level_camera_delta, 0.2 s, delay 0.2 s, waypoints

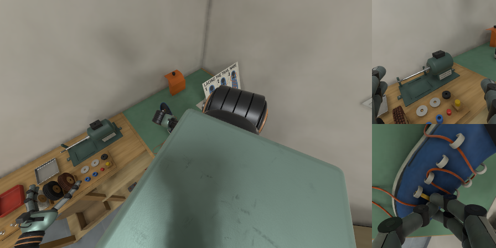R -86 767 481, 24 90 36, 34 -43 84, 0, tips 0 -2 143, 12 3 145, -12 2 145. L -537 574 59, -20 19 96, 97 20 16, 126, tips 0 75 145, 12 -74 147, -12 -74 147. Base. Head -62 57. Camera 1649, 0 84 54, 100 0 0

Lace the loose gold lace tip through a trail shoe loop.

R489503495500500500500t500514492i500487493m500487493 L500500501 B500500500 E501500
